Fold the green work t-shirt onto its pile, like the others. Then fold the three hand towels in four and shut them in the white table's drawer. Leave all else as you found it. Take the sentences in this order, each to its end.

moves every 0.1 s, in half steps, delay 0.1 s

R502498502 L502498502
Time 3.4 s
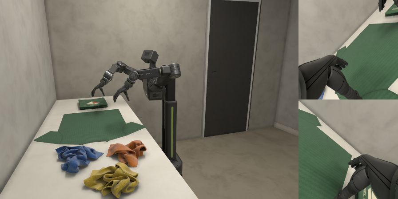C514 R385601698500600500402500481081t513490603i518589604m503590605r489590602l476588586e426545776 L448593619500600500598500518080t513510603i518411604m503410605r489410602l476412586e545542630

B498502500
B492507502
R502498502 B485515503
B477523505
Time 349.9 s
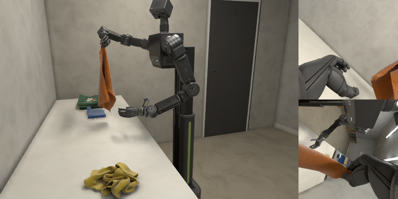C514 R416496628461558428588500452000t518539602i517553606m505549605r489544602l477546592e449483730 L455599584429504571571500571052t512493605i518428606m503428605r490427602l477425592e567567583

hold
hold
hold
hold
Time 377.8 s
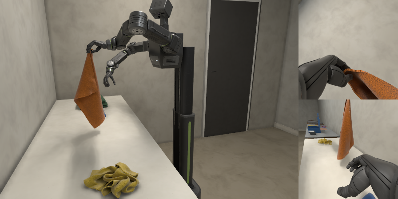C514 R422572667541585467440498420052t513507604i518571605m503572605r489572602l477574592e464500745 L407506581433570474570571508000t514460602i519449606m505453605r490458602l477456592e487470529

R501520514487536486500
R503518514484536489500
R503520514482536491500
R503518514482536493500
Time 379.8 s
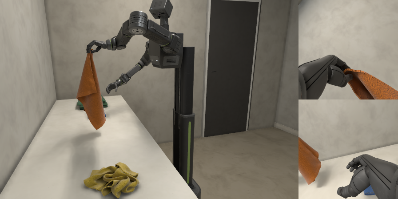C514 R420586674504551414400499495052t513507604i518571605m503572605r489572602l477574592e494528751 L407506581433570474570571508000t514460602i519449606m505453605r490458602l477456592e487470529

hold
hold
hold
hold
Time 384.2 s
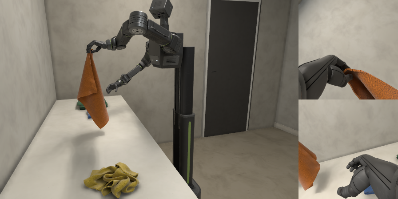C514 R420586674502550413400500497052t513507604i518571605m503572605r489572602l477574592e496529750 L407506581433570474570571508000t514460602i519449606m505453605r490458602l477456592e487470529

hold
hold
hold
hold
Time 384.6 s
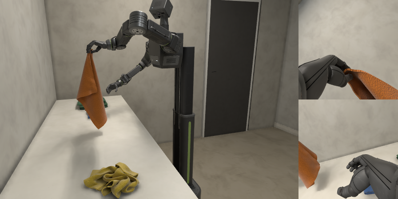C514 R420586674502550413400500497052t513507604i518571605m503572605r489572602l477574592e496529750 L407506581433570474570571508000t514460602i519449606m505453605r490458602l477456592e487470529

hold
hold
hold
hold
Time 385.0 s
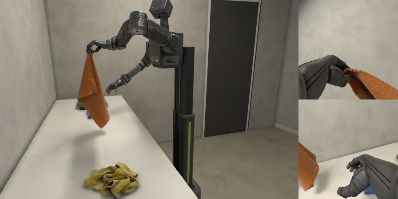C514 R420586674502550413400500497052t513507604i518571605m503572605r489572602l477574592e496529750 L407506581433570474570571508000t514460602i519449606m505453605r490458602l477456592e487470529

hold
hold
hold
hold
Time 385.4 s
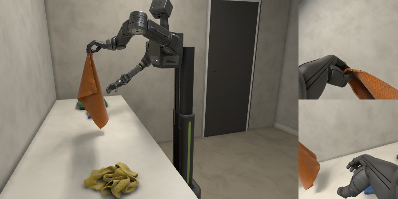C514 R420586674502550413400500497052t513507604i518571605m503572605r489572602l477574592e496529750 L407506581433570474570571508000t514460602i519449606m505453605r490458602l477456592e487470529

hold
hold
hold
hold
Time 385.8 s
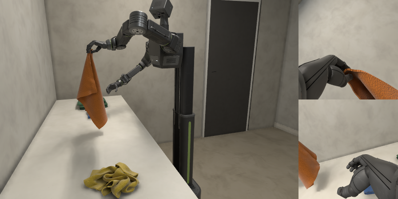C514 R420586674502550413400500497052t513507604i518571605m503572605r489572602l477574592e496529750 L407506581433570474570571508000t514460602i519449606m505453605r490458602l477456592e487470529

hold
hold
hold
hold
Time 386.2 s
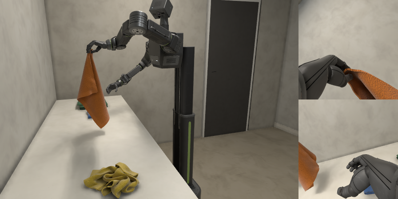C514 R420586674502550413400500497052t513507604i518571605m503572605r489572602l477574592e496529750 L407506581433570474570571508000t514460602i519449606m505453605r490458602l477456592e487470529

hold
hold
hold
hold
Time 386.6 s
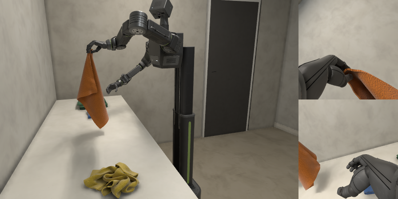C514 R420586674502550413400500497052t513507604i518571605m503572605r489572602l477574592e496529750 L407506581433570474570571508000t514460602i519449606m505453605r490458602l477456592e487470529

hold
hold
hold
hold
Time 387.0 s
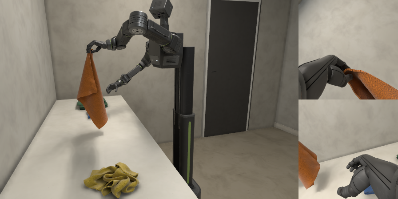C514 R420586674502550413400500497052t513507604i518571605m503572605r489572602l477574592e496529750 L407506581433570474570571508000t514460602i519449606m505453605r490458602l477456592e487470529

hold
hold
hold
hold
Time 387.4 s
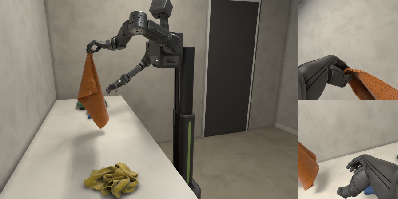C514 R420586674502550413400500497052t513507604i518571605m503572605r489572602l477574592e496529750 L407506581433570474570571508000t514460602i519449606m505453605r490458602l477456592e487470529

hold
hold
hold
hold
